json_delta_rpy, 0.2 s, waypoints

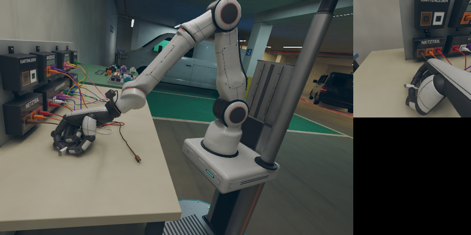R 656 -72 848, 40 42 -82, 73 -69 0, 0, tips 25 53 154, 26 80 156, 9 64 89, -14 61 79, -31 59 72. Base. Camera 647 534 1210, -50 -80 -31, -86 47 18

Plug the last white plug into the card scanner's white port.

{"arm": {"position": {"x": -0.2, "y": -0.1, "z": 4.1}, "rotation": {"roll": 0.2, "pitch": 0.1, "yaw": 0.0}, "thumb": {"thumb_x": 2.0, "thumb_y": 18.8, "thumb_z": -9.0}, "index": {"index_x": 3.0, "index_y": -17.1, "index_z": -9.9}, "middle": {"middle_x": 0.0, "middle_y": 0.1, "middle_z": 0.0}, "ring": {"ring_x": -0.7, "ring_y": -0.2, "ring_z": -0.2}, "little": {"little_x": 0.6, "little_y": -0.1, "little_z": 0.1}}}
